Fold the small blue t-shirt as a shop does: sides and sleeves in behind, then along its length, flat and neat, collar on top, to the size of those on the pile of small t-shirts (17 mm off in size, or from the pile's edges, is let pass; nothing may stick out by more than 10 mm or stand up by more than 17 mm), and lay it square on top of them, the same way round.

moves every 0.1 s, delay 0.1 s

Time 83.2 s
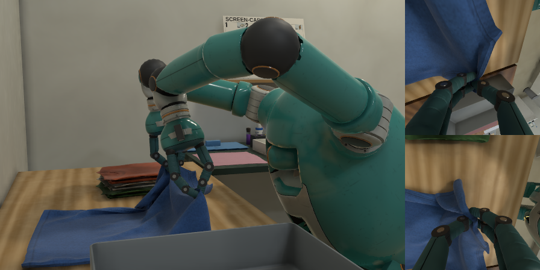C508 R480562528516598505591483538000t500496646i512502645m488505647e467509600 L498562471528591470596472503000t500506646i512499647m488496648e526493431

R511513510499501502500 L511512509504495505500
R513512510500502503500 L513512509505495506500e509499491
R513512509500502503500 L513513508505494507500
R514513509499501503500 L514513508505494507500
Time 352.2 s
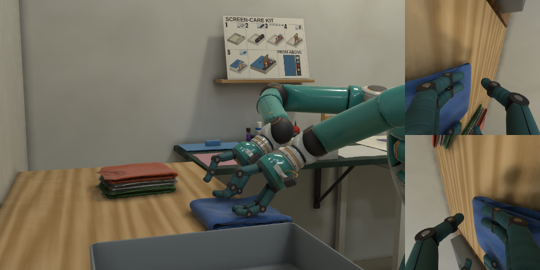C508 R505575528423556468554583513030t500476645i512523647m488523647e558525619 L517575494419556482448417479031t500524646i512477646m488476647e609512454

R498512500 L499513499
R500510500 L500510500
R500508500 L500508500i500500501
hold
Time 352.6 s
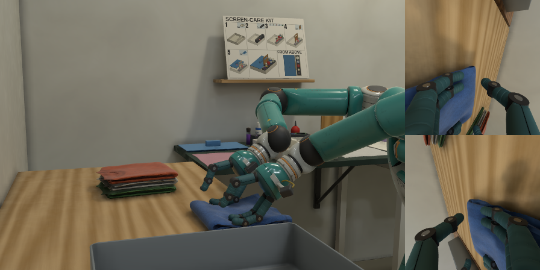C508 R504579528423555468554583513029t500476645i512522646m488522647e558527618 L516580494419555482448417479029t500524646i512478646m488478647e608515454

R500504500i500502500
Rm500503500
R500502500i500503501 L499502499m500497500
R500496500 L499496499i500497500
R499490500i500504501m500504501 L499490499m500496501
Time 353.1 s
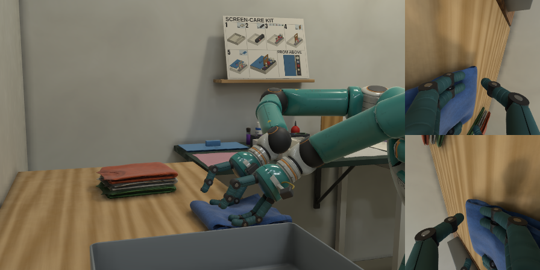C508 R504579528423556468554583513029t500476645i512522646m488521646e558527618 L516579494419556482448417479029t500524646i512478647m488479646e608515454

R498487499m500504501 L498486499m500496501
R496486499 L496485499i500499500e501489501
R493487498i500499500m500499500 L494487498i500501500m500501500
R491488497 L492489498
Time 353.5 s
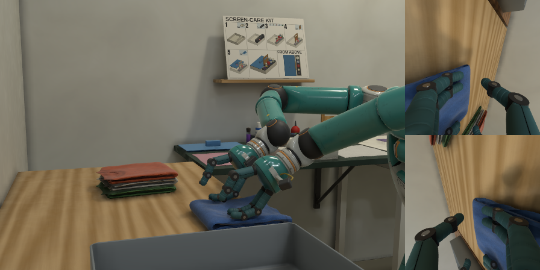C508 R502574527423555468554583513031t500476645i512524647m488525647e558523618 L514573493419555482448417479031t500524646i512476647m488475647e609511454

R491492497 L490492497
R490494497 L489494497
R488501496 L488501496
R487508495 L487508496
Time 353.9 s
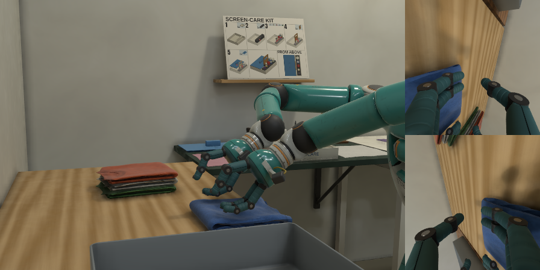C508 R498571526423555468554583513030t500476645i512523647m488523647e558523616 L510571492419555482448417479030t500524646i512477646m488477647e608511455

R488514496 L488514496
R490515497 L490515497
R494514498 L495514498e496507504
R498513500 L499512499
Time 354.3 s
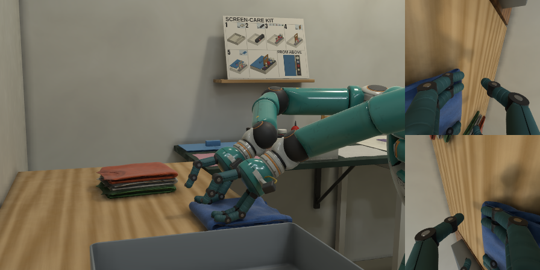C508 R494577525423555468554583513030t500476645i512523647m488523647e558527613 L506578490419556482448417479030t500524646i512477646m488477647e606515457

R501510500 L500509500
R500507500 L500508500
Li500499500
Ri500501500
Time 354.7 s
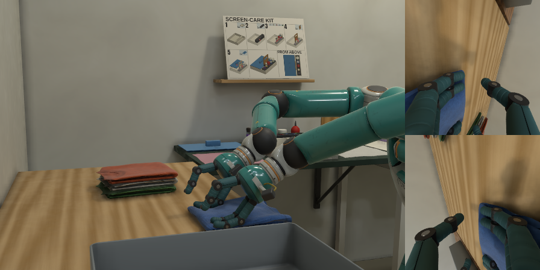C508 R494580524423555468554583513028t500476645i512521646m488521646e558528613 L506580491419555482448417479029t500524646i512479646m488479646e605517458

Ri500502500m500502500 Lm500498500
Rm500503500 L500502499i500497501
R500496500i500503500 L500496499m500497500
R499490500 L499490500
R498486500i500503500m500504501 L498486499i500497501m500497501
R498485499m500502500 L498485499i500499500m500499500
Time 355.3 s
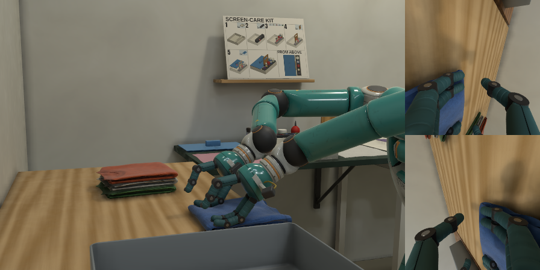C508 R494577525423556468554583513030t500476645i512523646m488523646e558527613 L506577491419556482448417479031t500524646i512477647m488477646e606515457

R497487499i500500501m500499500 L497487499
R495489499i500499500 L495489499i500501500m500501500
R493491498 L493491498
R494494498 L494494498e498494504
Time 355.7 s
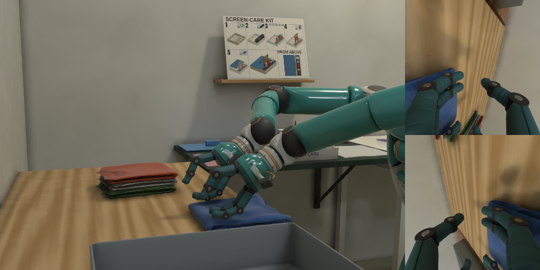C508 R492572524423555468554583513031t500476645i512524647m488523646e558524613 L504572490419555482448417479031t500524646i512476647m488476647e606513458

R497498499 L497497499
L499499500i500500499
R500500500
hold
R499501500 L499501500
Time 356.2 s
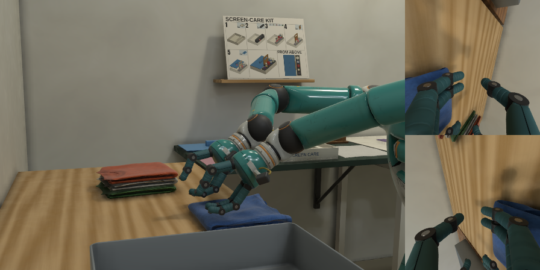C508 R491571524423555468554583513030t500476645i512523646m488523646e558524612 L503571489419555482448417479030t500524646i512477646m488477647e606512458

R496505499 L496505499
R493510498 L494509498
R493513497 L493513497
R494514498 L494515498
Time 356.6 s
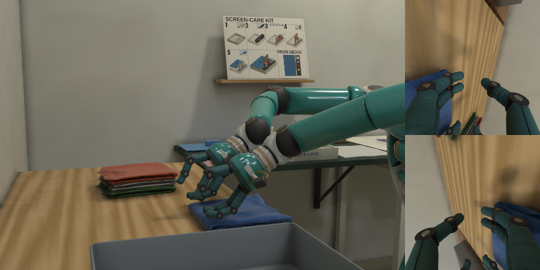C508 R489574523423555468554583513030t500476645i512523646m488523646e558526611 L500574489419556482448417479030t500524646i512477646m488477647e605514459

R497514499 L496514499
R499513499e500504496 L499513500
R500510500 L500509500
R500507500 L500507500
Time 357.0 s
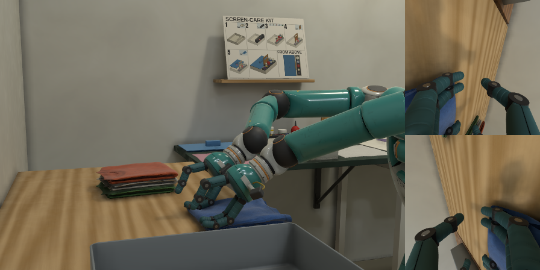C508 R488579522423555468554583513029t500476645i512523646m488522646e558528609 L499579489419555482448417479030t500524646i512477646m488477647e604518460

L500505500i500500501
Ri500502501m500502501
hold
R499502500m500503501 Lm500497500
R499497500i500504501m500504500 L499496499
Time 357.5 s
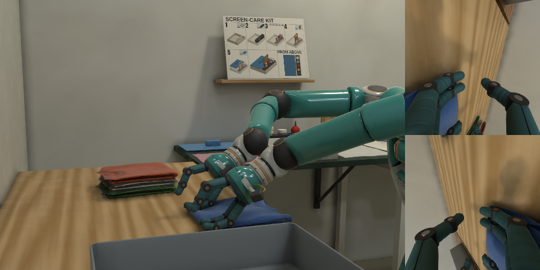C508 R488580523423555468554583513028t500476645i512521646m488521647e558528609 L500580489419556482448417479029t500524646i512478647m488479646e604519460

R499490500i500504501 L499489499
R500485501i500504501 L500484500i500499500m500497501
R501483501i500502500 L502482501e502486500
R503482501500500500500i500499499m500499500 L503482501m500501500
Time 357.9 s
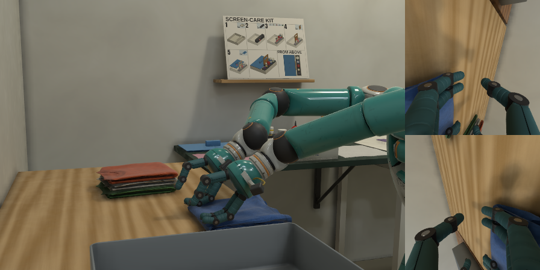C508 R488574523423555468554583513032t500476645i512525647m488525646e558525610 L500574489419556482448417479031t500524646i512477647m488476647e605515460

R504482501 L504483502m500501500
R505484502 L506484502
R506484502 L506483501
R505489501 L504489501
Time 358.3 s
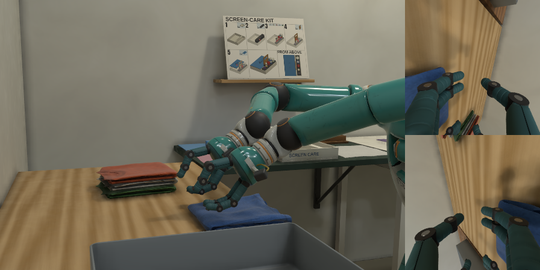C508 R490567524423555468554583513030t500476645i512523646m488523646e558521612 L502567489419555482448417479031t500524646i512477647m488477647e606510458

hold
hold
hold
R500500492500497500500 L495501507500504499500
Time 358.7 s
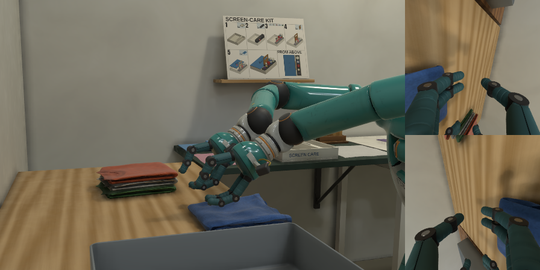C508 R491566524423556468554583513030t500476645i512523646m488523646e558520612 L502566489419555482448417479031t500524646i512477647m488477647e607509458

R500501483501493500500 L491501514499507499500
R500502481501491500500 L489502515499508500500
R501504483501491499500 L491503514500508500500
R501504486500491499500 L492504511500509499500e497501504
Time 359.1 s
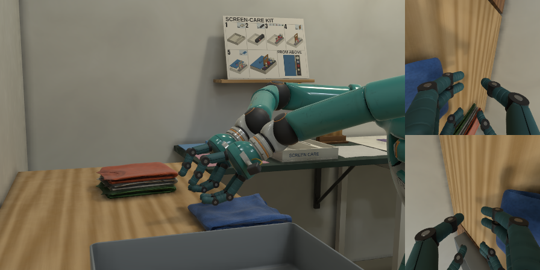C508 R491567516428556460553582520030t500476645i512523646m488523646e558521609 L498567495418556491445417486031t500524646i512477647m488477647e605511461

R501504488500491500500 L493504510499509499500e498500503
R500506493501492500500 L495505507499509499500e499501501
R500508496501492500500 L498507503500508499500e500502498
R499509498500495500500 L499509500500505500500e500503498
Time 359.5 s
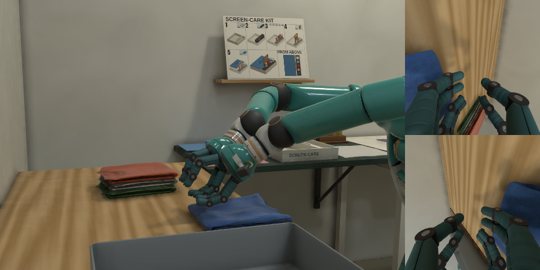C508 R491569512433557452550582528030t500476645i512523646m488523646e558522608 L496569499418557501443418494031t500524646i512477647m488477647e604511461

R500513500 L500513500
R500516500 L500516501
R500516499 L500516500
R500516500 L500516500
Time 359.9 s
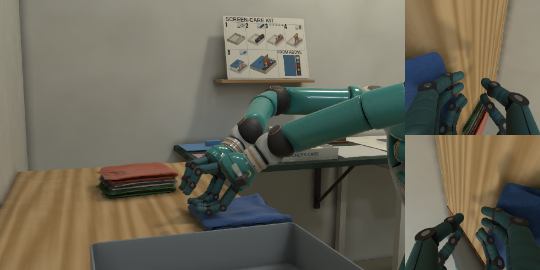C508 R491576512434557451550582528030t500476645i512523646m488523646e558526608 L496576499418557502443418495030t500524646i512477647m488477647e604515461

R500513500 L500513500
R500510500 L500510500
R500507500 L500508500
R500505500i500501501
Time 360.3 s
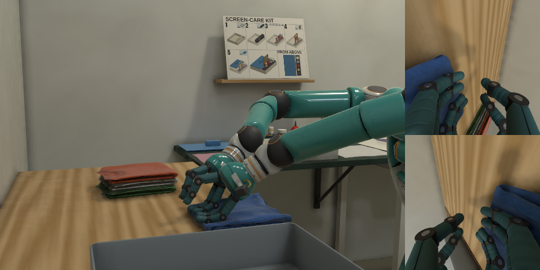C508 R491579512434557451550582528029t500476645i512522646m488522646e558529608 L496580499418557502443418495030t500524646i512478647m488477647e603518461

Li500499500
Li500498500
Ri500503501 L500502500
R500497500m500502501 L500496500i500497500
R500490500i500504501 L500490500
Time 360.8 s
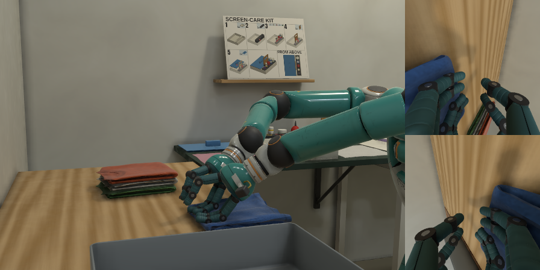C508 R491579512434557451550582528029t500476645i512521647m488522646e558528608 L496579499418557502443418494029t500524646i512479646m488478647e603518461

R501487501 L501487500i500497501m500498500
R504487502i500502500 L504487501m500499500e503489498
R509488503i500499499 L508488502i500500501e505487496
R511489503m500500499 L511489504i500501500
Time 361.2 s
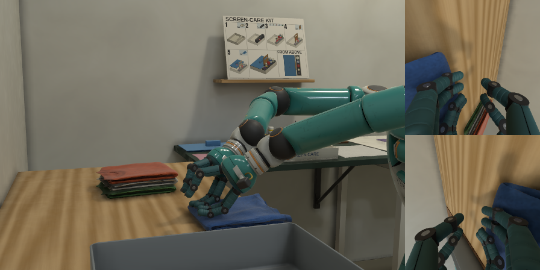C508 R493573513434557451550582528031t500476645i512524647m488523647e558524610 L498573500418557502443418495031t500524646i512476647m488477647e605513460

R513494504 L513494504
R513494504 L513494505
R516501506 L516502505
R518506506 L518507506
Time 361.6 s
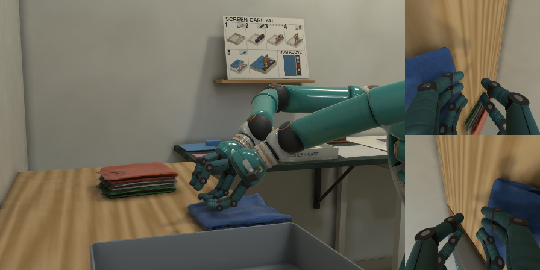C508 R499572515434557451550582528030t500476645i512523646m488523646e558523614 L504572502418557502443418495031t500524646i512476647m488477647e607512457

R516511505 L516512505
R513513503 L513513504
R507514502 L507514502e500507498
R502513501e500504500 L502512501e499505501
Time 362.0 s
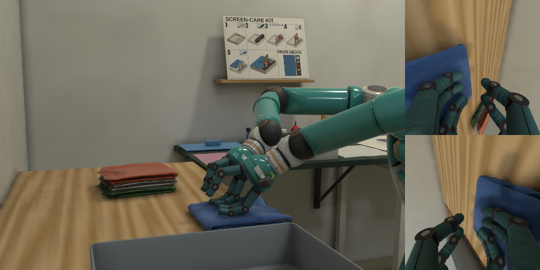C508 R504577516434557451550582528030t500476645i512523646m488523646e558526616 L510577503418557502443418494031t500524646i512477647m488477647e608515455

R500510500 L500510500e498504502
R500506500 L500508500
R500506500i500501501m500500501
hold
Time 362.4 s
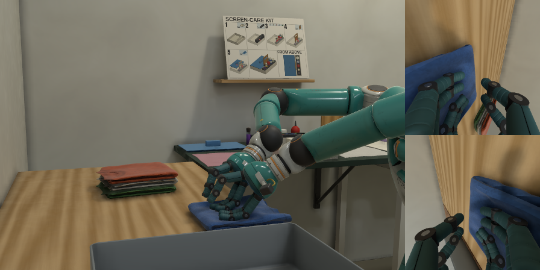C508 R505580516434557451550582528028t500476645i512521646m488521646e558527616 L510580503418557502443418495029t500524646i512479646m488478646e607516455

R499504500i500503501m500502501 Lm500499500
R499503500i500504501 L499502500i500497500
R499497500m500503501 L499497500m500498500
R499490500i500505501 L500490500i500496500
R501487500 L502487501m500498501
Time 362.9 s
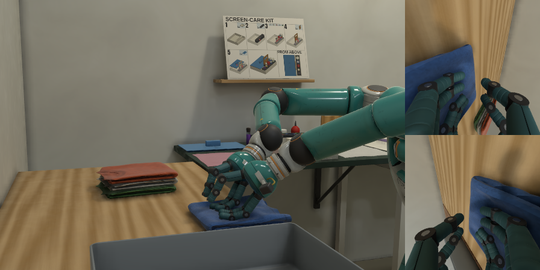C508 R504578517434557451550582528030t500476645i512523647m488523647e558526616 L510578503418557502443418495030t500524646i512477646m488477646e608515455

R504487501m500501500 L504487501
R507488503i500500499m500500499 L506488502i500500501
R509489504i500498499m500499499 L509489503i500501500
R511492503 L511492504m500501499
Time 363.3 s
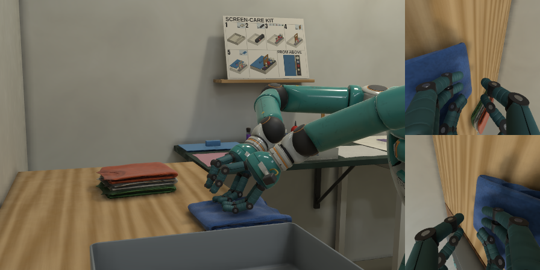C508 R507573518434557451550582528031t500476645i512524646m488523647e558523618 L513573504418557502443418495031t500524646i512476647m488476647e609512453

R512496503i500499500 L512496504i500501500e504494497
R513501504 L513501504e503497497
R514507505 L514507504e502503496
R514511504 L513511504e500507497
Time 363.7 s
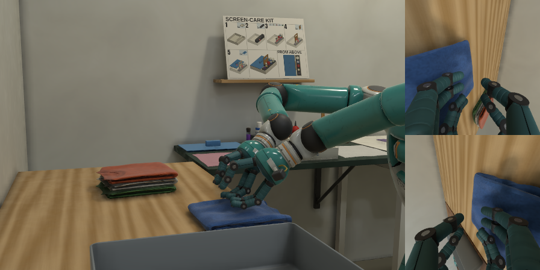C508 R513573519434557451550582528030t500476645i512523646m488523646e558523620 L518573506418557502443418495030t500524646i512477647m488477646e611511452

R511513503 L511514504e499506498
R506514502 L506514502
R502512501 L502512501
R500510500 L500510500
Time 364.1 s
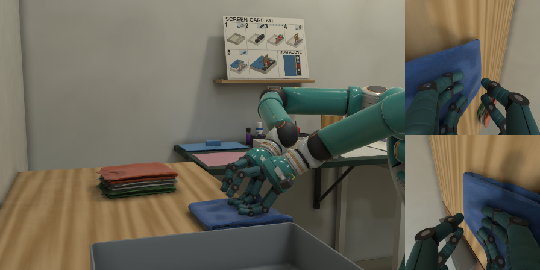C508 R516578520434557451550582528030t500476645i512523646m488523646e558526621 L521578507418557502443418495030t500524646i512477647m488477646e610514451

R500508500 L500509500
R500505500
R500504500 L500504500m500499501
Ri500503501m500502501 Li500496500
Lm500498501
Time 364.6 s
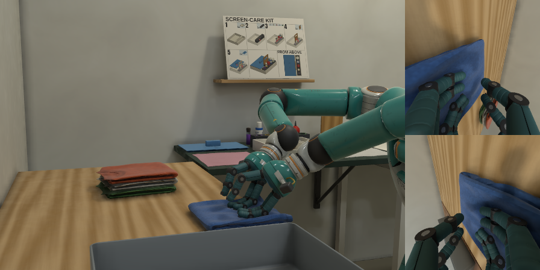C508 R516580520434557451550582528028t500476645i512521646m488522646e558527621 L521580507418557502443418495029t500524646i512479646m488478647e610515451

Ri500504501 Li500495501
Ri500505501m500503500 Li500494502m500497501
Li500493502
Ri500506501
R500502500m500504501 L499502499i500493501m500497500
R500496500 L499497499
R500490500i500506501 L500491500i500493501
R501487501i500505501 L502488501i500494501
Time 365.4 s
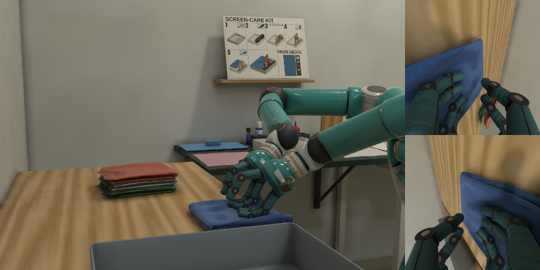C508 R516578520434557451550582528031t500476645i512524647m488524647e558526621 L521578507418558502442418495032t500524646i512476647m488476647e610514451

R504487501i500503501m500501500 L504487501m500500499
R507488502i500499500m500499500 L507488502i500499500m500501500
R509490503i500497499m500498499 L509489503i500503499e504491498
R510493504i500496499 L510492504i500504499m500501500e503492499
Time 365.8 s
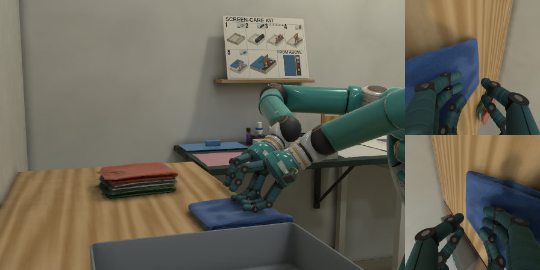C508 R519573521434557451550582528032t500476645i512526647m488524647e558523623 L524573508418557502443418495033t500524646i512473647m488476647e612511450

R511495504 L511496503e503495498
R513500504 L513501504i500502500e502499498
R514507504 L514507505e501504497
R513512504 L513511504i500501500e500508497
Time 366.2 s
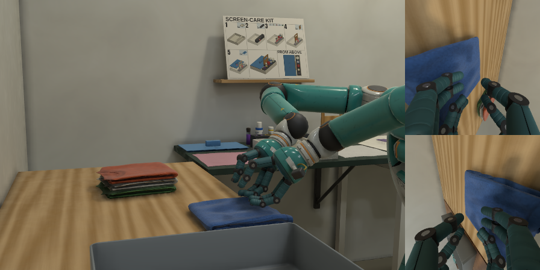C508 R524573523434557451550582528030t500476645i512523647m488523646e559523624 L530573510418557502443418495031t500524646i512476647m488477646e613510449

R511513503 L510513503e499508498
R507515502 L506515502e497507501
R502512501 L502513501
R500510500 L500510500
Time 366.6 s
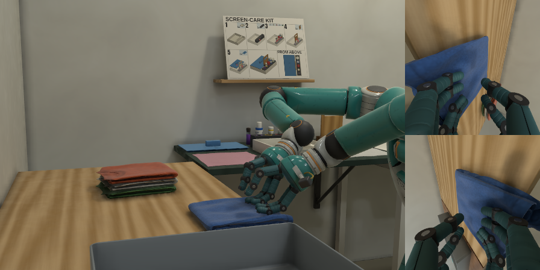C508 R527578524434557451550582528030t500476645i512523647m488523646e559526624 L532578510418557502443418495031t500524646i512477647m488477646e612513449

R500507500 L500507500
R500504500 L500504500
L500503500
Ri500502501m500501501 Li500498501
R499501500 L500501500i500497501
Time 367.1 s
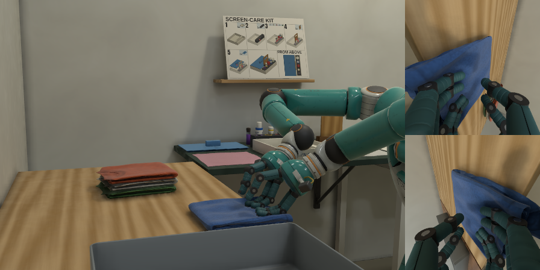C508 R527580524434557451550582528029t500476645i512521646m488522646e559527624 L532580510418557502443418495029t500524646i512479646m488478646e612515449

R499495500i500503501 L500495500
R500488500 L500488500i500496501
R502483501500502501500 L502483500500498500500
R503481503500504500500i500501500 L504481500500496500500i500499500
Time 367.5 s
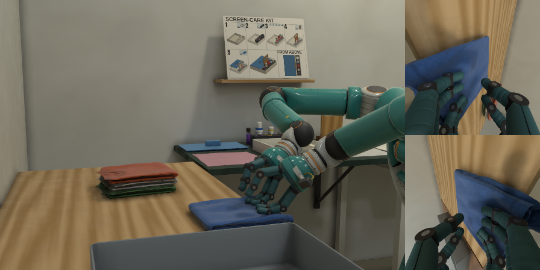C508 R528576524434557452550582528030t500476645i512524647m488523647e559525624 L533576510418557501443418494031t500524646i512476647m488477646e612512449

R506481506500505500500i500500499 L508481499500494500500e502485502
R508481508500506500500i500499499 L511481498500494500500i500501499e502486503
R510486509500506500500i500499500 L513485499500494500500e502490501
R511490508500505500500t500496500i500504500m500504500 L514490499501495500500t500504499i500497500m500496500e502492501
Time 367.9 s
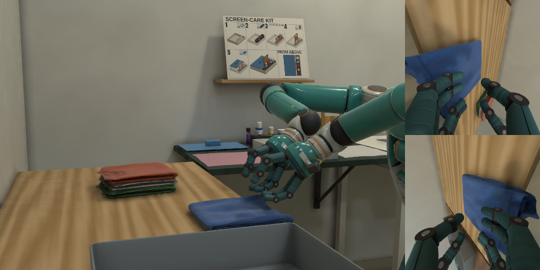C508 R531568527430557457552582524030t500476645i512523646m488523647e559520624 L537568510418557494444418489030t500524646i512477646m488477646e613507450

R511495509500505500500t500493500i500507500m500507500 L515496499501495500500t500507499i500493500m500492500
R512499510499505500500 L515499499500495501500
R514501510499505501500t500496500i500504500 L517501500500495501500t500504500
R516502511499505501500 L519502500500496501500i500498500
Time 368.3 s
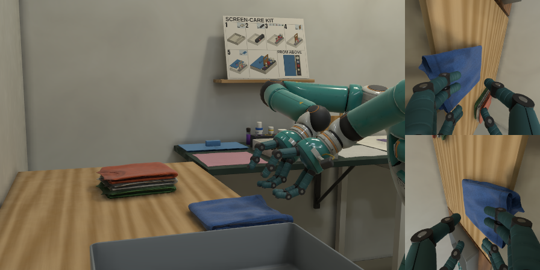C508 R536567531427556462553582519043t500469645i512530647m488530647e559520625 L544567509418557489445418485044t500531645i512471646m488470646e614506450

R518504512500504500500 L522504499500496501500
R519506512500504500500e499501497 L523506499500495501500e497502501
R520508513499505500500 L524509500501495500500e496503504
R519509513499505500500 L524510500500496500500e495505505
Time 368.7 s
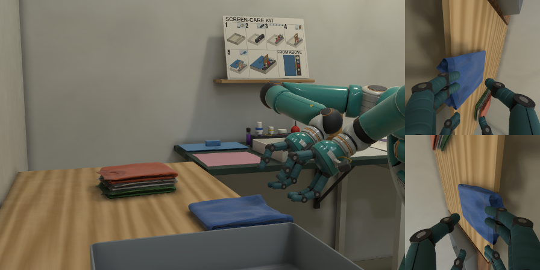C508 R544569537424556466554583515044t500469645i512530647m488530647e559521624 L554569509419556484447417481045t500531645i512470646m488469646e613507450

R512507508 L516507500500497500500
R504502502
hold
R500501500
Rt500497500i500504500m500504500 L500501500t500504500i500496500m500497500
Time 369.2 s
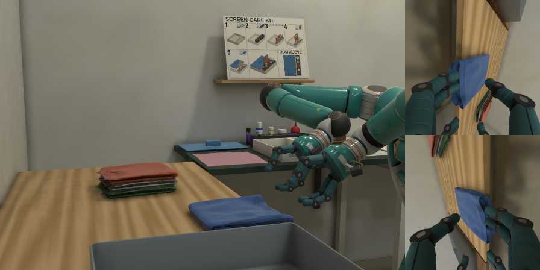C508 R547571539423556468555583513044t500469645i512530647m488530647e559523623 L558571509419556482448417479045t500531645i512470646m488469646e612509451

R500504500 L500504500499500500500
R500507499501501501500t500496500i500504500m500504500 L499507500t500504500i500496500m500496500
R499509499502501501500t500495500i500505500m500505500 L498509500499499500500t500504500i500495500m500495500
R499509499 L499509500499499499500t500504500
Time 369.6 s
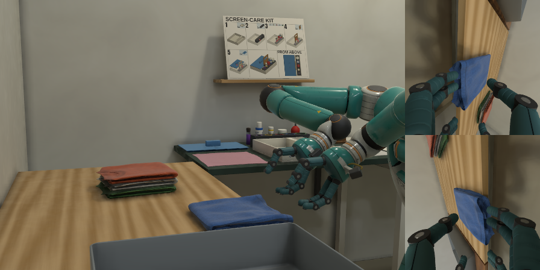C508 R547574539423555469554583514053t500464645i512535646m488535647e558525621 L558574509419555481448417480054t500536645i512465646m488465646e611511452

R499509499501501500500t500494500i500506500m500506500 L499509500498499499500t500506500i500494500m500494500
R499510499502501500500t500496500i500504500m500504500 L499509500t500504500i500496500m500496500
R499510499t500494500i500506500m500506500 L499510500499499500500t500506500i500494500m500494500
R499510499501501501500t500496500i500504500m500504500 L499510500499499500500t500504500i500496500m500496500
